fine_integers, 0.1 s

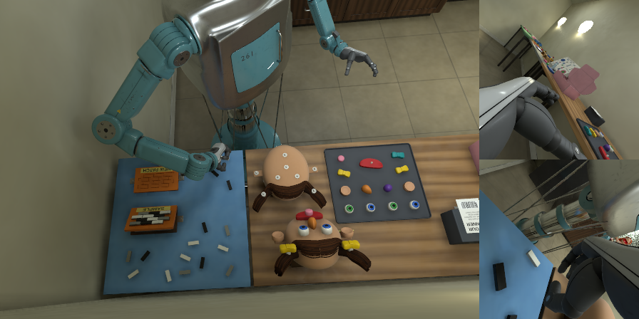R 249 -261 66, 29 24 -93, -64 77 0, 9, tips 18 30 106, 18 64 108, 6 43 75. L 302 410 79, 77 -63 0, -63 -77 2, 96, tips 15 12 123, 21 -106 124, 4 -106 125. Base. Camera 648 -445 1114, -33 20 -92, 63 77 -6
24858,-26131,6589,-9465,26082,1811,888,1773,2972,10632,1787,6380,10802,632,4340,7452,30178,41035,7928,18284,-6335,18091,9600,1514,1192,12311,2122,-10562,12426,406,-10615,12531,0,0,0

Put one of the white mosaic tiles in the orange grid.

24050,-25498,5540,-9465,26085,1813,929,1795,2945,10670,1760,6416,10864,629,4341,7463,30173,41037,7865,18291,-6331,18086,9600,1513,1192,12312,2123,-10561,12426,406,-10614,12531,-4,-8,-1
